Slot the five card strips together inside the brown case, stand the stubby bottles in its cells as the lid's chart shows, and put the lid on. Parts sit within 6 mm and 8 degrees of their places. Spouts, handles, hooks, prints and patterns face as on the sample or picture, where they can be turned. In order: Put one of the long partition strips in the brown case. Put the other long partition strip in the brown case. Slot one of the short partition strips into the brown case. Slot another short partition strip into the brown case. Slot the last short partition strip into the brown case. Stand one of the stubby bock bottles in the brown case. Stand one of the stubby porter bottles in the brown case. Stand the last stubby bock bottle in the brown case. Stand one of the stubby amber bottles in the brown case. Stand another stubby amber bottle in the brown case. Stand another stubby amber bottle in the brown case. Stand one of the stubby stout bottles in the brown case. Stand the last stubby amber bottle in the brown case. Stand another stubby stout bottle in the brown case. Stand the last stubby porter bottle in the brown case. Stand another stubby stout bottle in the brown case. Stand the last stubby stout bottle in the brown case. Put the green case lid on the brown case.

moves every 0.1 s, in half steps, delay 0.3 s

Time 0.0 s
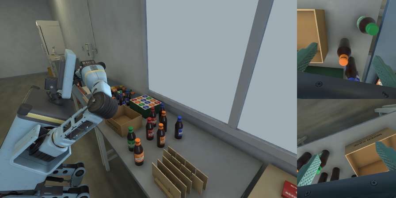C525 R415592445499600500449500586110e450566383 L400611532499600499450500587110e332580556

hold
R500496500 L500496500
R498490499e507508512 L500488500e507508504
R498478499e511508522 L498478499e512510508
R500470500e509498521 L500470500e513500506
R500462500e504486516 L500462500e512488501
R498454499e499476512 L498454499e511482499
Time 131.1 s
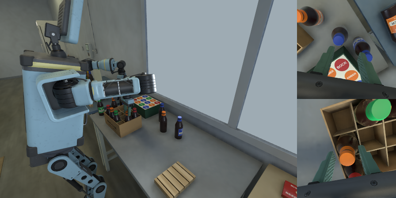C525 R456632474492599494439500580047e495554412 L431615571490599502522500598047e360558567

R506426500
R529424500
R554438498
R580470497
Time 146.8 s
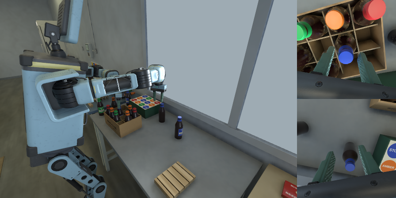C525 R514616491495599491412500547047e489551425 L435630500490599498478500598047e385569554

L470474556
L461498576
L456514585e419494538
L458518588
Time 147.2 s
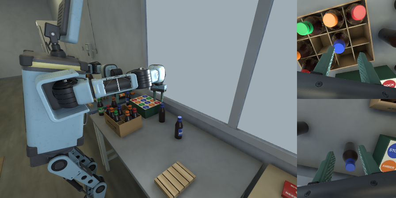C525 R514616491495599491412500547047e489551425 L432618506490599498479500598047e382563557

L458518588
L456518585
L460516578
L465514567
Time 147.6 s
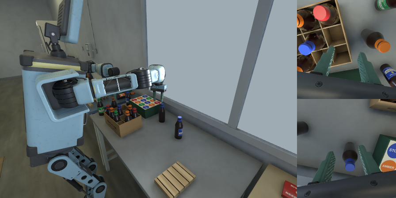C525 R514616491495599491412500547047e489551425 L423620524490599497478500598047e365562565

L477512548
L486506529
L494502513
hold
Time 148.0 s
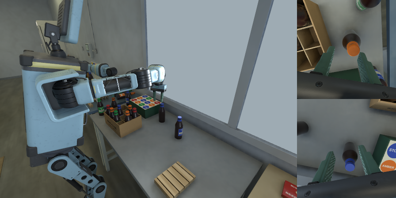C525 R514615491495599491412500547047e489551425 L414624539490599497478501598047e350563568

hold
L500508500
L500518500
L500530500
L500538500e504508499
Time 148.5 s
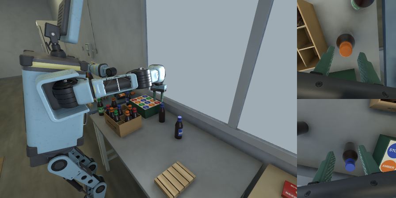C525 R514615491495599491412500547047e489551425 L413624542490599497478501598047e347563569

L500534500
L502522501
L502510501
L500504500
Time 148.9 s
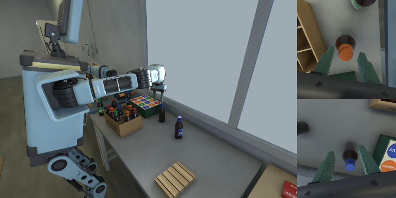C525 R514616491495599491412500547047e489551425 L413630542489599497478500598047e347565568

hold
L500500500500500500460
L500500500500500500460
L500500500500500500460
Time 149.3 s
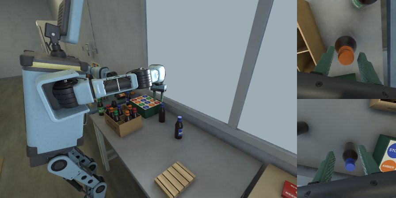C525 R514615491495599491412500547047e489551425 L413633542490599497478500598047e347565568

hold
hold
hold
L500494500
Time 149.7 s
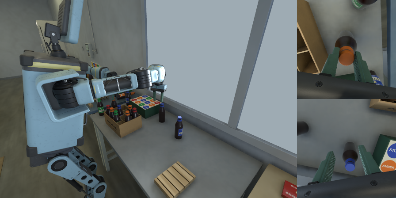C525 R514615491495599491412500547047e489551425 L413633542490599497478500598028e347565568

L500482500
L500460500
L501436498
L502414492
L506402487
L509402473
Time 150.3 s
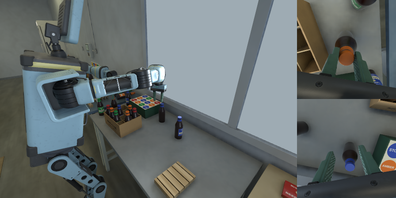C525 R514615491495599491412500547047e489551425 L413630542489599497478500598028e347564568

L515410459e532458496
L523432438e550464493
L530460419
L532486413
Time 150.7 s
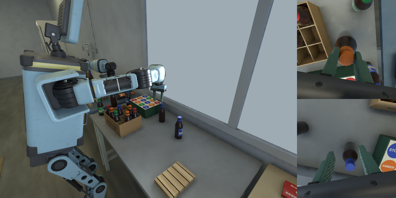C525 R514615491495599491412500547047e489551425 L414610539489599497478500598028e349557569

L530496419
L524500434
L514502456
L508500477
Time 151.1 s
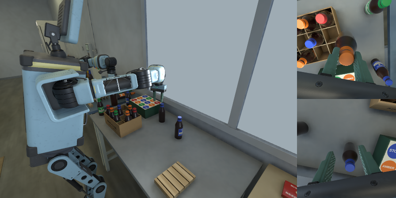C525 R514616491495599490412500547047e489551425 L420601524490599498478500598028e362552566

hold
L501498498
hold
hold
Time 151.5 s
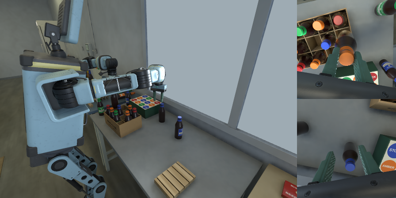C525 R514615491495599491412500547047e489551425 L424601513490599498478500598028e371553563

L502508499
L505522497
L503534497
L502542499
L501548498e500520500
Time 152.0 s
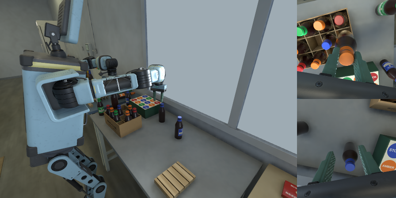C525 R514615491495599491412500547047e489551425 L424602513490599498478500598028e371553563

L501554498e501522498
L500568500e499532498
L502576501e499538496
L500570500e499536496
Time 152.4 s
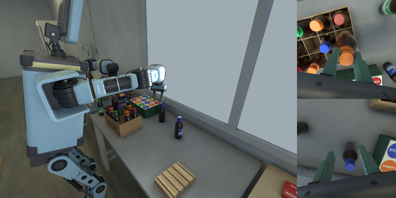C525 R514616491495599491412500547047e489551425 L425611512490599498478500598028e372558563

L500554500e499528496
L500538500e499520496
L500526500500500500519e501512498
L500514500
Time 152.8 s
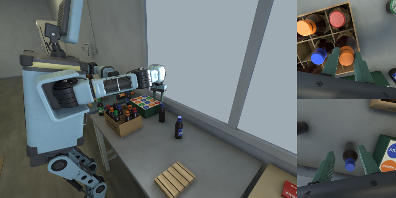C525 R514616491495599491412500547047e489551425 L425627512490599498478500598028e371565562

hold
hold
hold
hold
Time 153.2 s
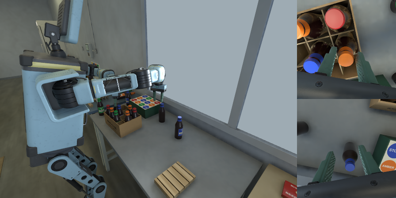C525 R514616491495599491412500547047e489551425 L425633512490599498479500598045e371569562

L498488499
L500472500
L499448502
L500428506
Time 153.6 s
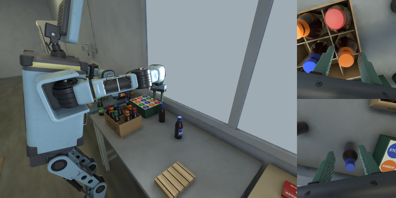C525 R514616491495599491412500547047e489551425 L425633512490599498479500598047e372569562

L505424526
L510434548
L515462575
L520490595e470484511
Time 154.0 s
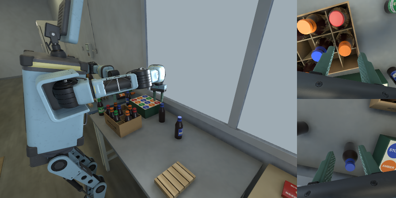C525 R514615491495599491412500547047e489551425 L425621514490599498479500598047e371564563

L522510601
L522516603
L520520603
L522518603
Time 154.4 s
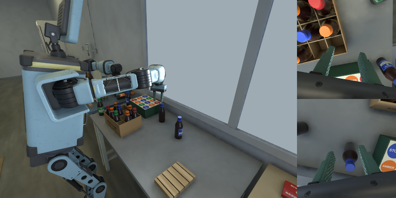C525 R514615491495599491412500547047e489551425 L429614531490599497478500598047e366558565

L522518601
L520518601
L522518601
L523518599e527498493
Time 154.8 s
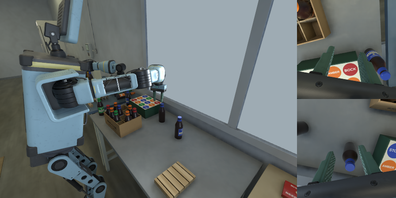C525 R514616491495599491412500547047e489551425 L433618553489599497478501598047e363559566

L521518591
L518514579
L513508558
L509506536
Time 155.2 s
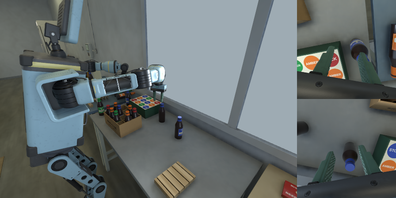C525 R514616491495599491412500547047e489551425 L437622575489599497478501598047e367560565

L506504516
hold
hold
hold
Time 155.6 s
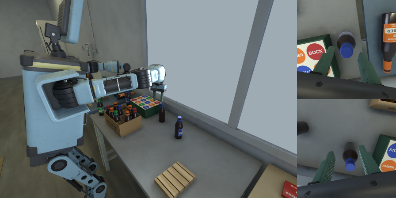C525 R514615491495599491412500547047e489551425 L439624586490599497478501598047e373561562

L500506500
L502516501
L502532501
L502540501
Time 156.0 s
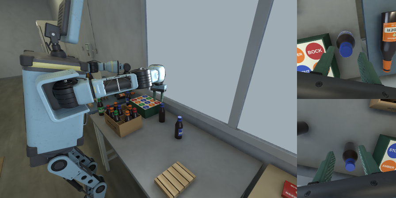C525 R514615491495599491412500547047e489551425 L440624586490599497478500598047e373561562

L500534500
L501520498
L500510500
L500504500
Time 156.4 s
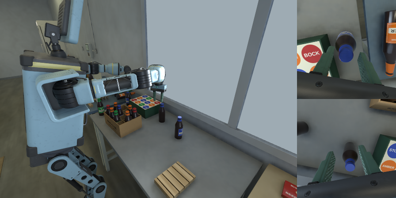C525 R514616491495599491412500547047e489551425 L440631586490599497478500598047e374564561

hold
L500500500500500500460
L500500500500500500460
L500500500500500500460
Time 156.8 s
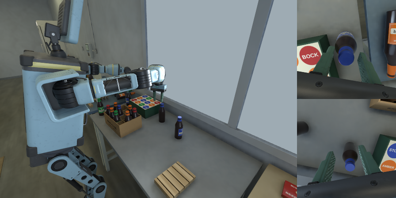C525 R514615491495599491412500547047e489551425 L440633586490599497478500598047e375566561

L500500500500500500468
L500498500
L500486500
L500468500
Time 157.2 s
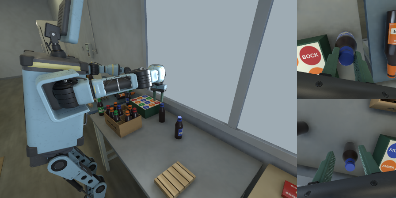C525 R514615491495599491412500547047e489551425 L440633586490599497478500598029e375566561

L501438498
L500412492e489454509
L499396479e485446510
L497396464e483452508
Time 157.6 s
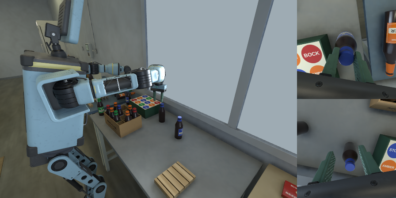C525 R514615491495599491412500547047e489551425 L440629586490599497478500598028e374564561

L497406443e481460507
L496420424e481466507
L494448407500502500500e484480506
L493466397e489488503
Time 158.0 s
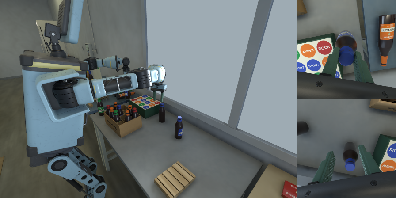C525 R514615491495599491412500547047e489551425 L440608580490599498478500598028e371555563

L493486388e498496499
L493502386e507504498
L495510387e514506495
L495510387e523506492
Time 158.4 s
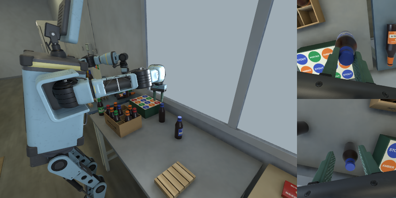C525 R514615491495599491412500547047e489551425 L439598560490599498479500598028e368550564

L495508395e525504490
L494508407e528504489
L496504432
L497502458
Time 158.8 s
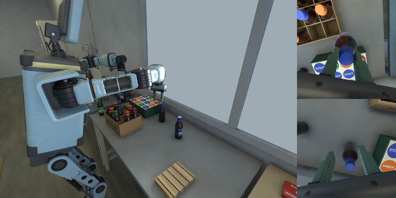C525 R514615491495599491412500547047e489551425 L437600536490599498479500598028e370550563

L499500481
hold
hold
L501508498
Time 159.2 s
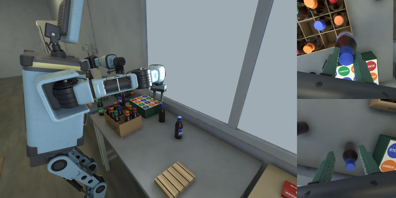C525 R514615491495599491412500547047e489551425 L437601523490599498479500598028e375551562

L501522498
L501536498
L500542500
L498548499
L500554500
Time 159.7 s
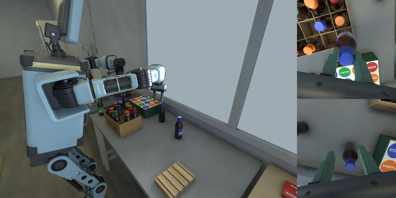C525 R514616491495599491412500547047e489551425 L437604523490599498479500598028e376553561

L500568500
L500576500e501534496
L500570500e502528494
L502554501e502522494
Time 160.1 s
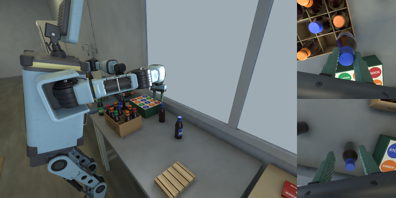C525 R514615491495599491412500547047e489551425 L437614523490599498479500598028e375558561

L500536500
L499526498500498500518
L500512500
hold
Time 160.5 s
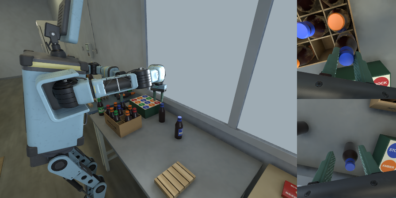C525 R514615491495599491412500547047e489551425 L437629523490599498479500598028e376565560

hold
hold
hold
L500486500
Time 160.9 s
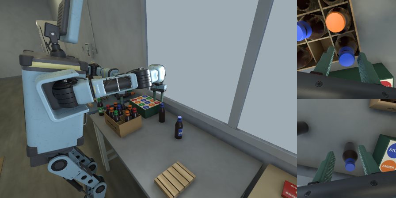C525 R514616491495599491412500547047e489551425 L437633523490599498479500598046e376567560

L500470500
L498442501
L489424503499502502500
L466430510
L441452519499500504500
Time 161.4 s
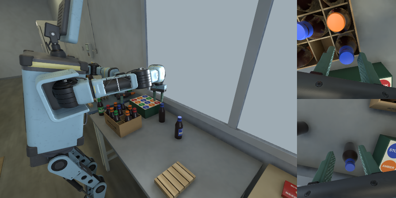C525 R514616491495599491412500547047e489551425 L437630523490599498478500598046e375566560

L416482527e426484530
L400506531498500506500e409492529
L394520533498500506500
L394520533500500506500
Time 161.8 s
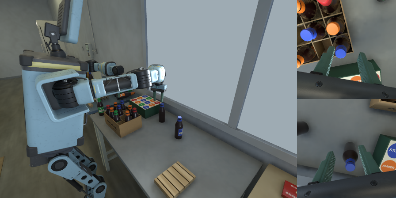C525 R514616491495599491412500547047e489551425 L430616525489599498479500598046e369559564

L394522533500500506500
L396522534498500506500
L402520532498500506500
L414518526
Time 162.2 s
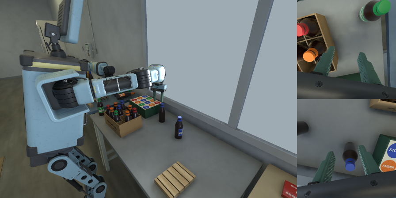C525 R514615491495599491412500547047e489551425 L407619531485599497479500598046e348559569

L437512520
L461508512499500502500
L484504506
L495502503
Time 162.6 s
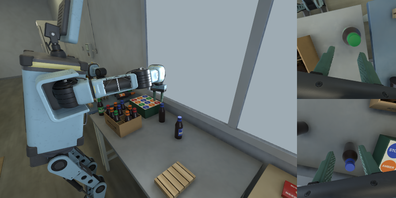C525 R514615491495599491412500547047e489551425 L386623538482598496479500598046e325559568

hold
hold
L501508498
L501516498
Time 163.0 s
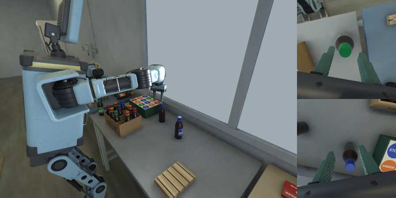C525 R514616491495599491412500547047e489551425 L381624539482598496479500598046e319559567

L499530498
L499538498
L501534498
L500524500e508502500
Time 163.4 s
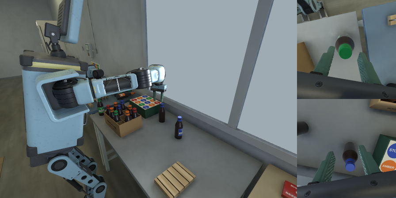C525 R514616491495599491412500547047e489551425 L381627539481598496479500598046e320560567

hold
L500502500
hold
L500500500500500500460
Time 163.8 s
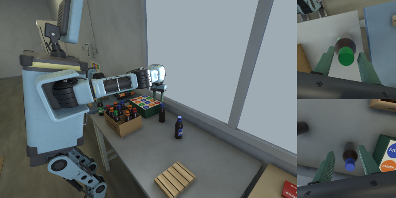C525 R514615491495599491412500547047e489551425 L381633539481598496479500598046e321562567

L500500500500500500460
L500500500500500500460
L500500500500500500469
hold
hold
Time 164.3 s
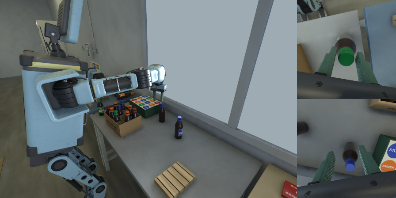C525 R514616491495599491412500547047e489551425 L381633539481598496479500598031e321561567

L500494500
L500482500
L502460501
L502436499
L510414494
L519402491
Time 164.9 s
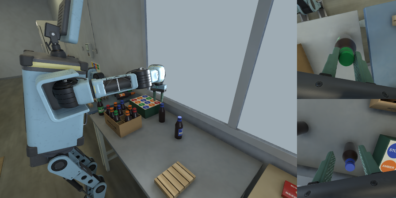C525 R514616491495599491412500547047e489551425 L381632539481598496479500598029e320561567

L530400487
L542406482e553466510
L554414475e572464509
L564424470e583466506
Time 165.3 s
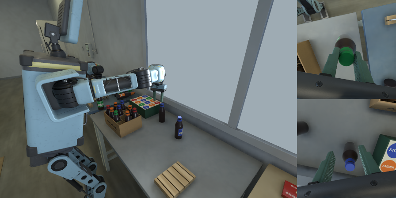C525 R514615491495599491412500547047e489551425 L383615538481598496479500598029e322556567

L573434466e593468500
L580444464e601472494
L585454463e601474488
L590460460e599462479
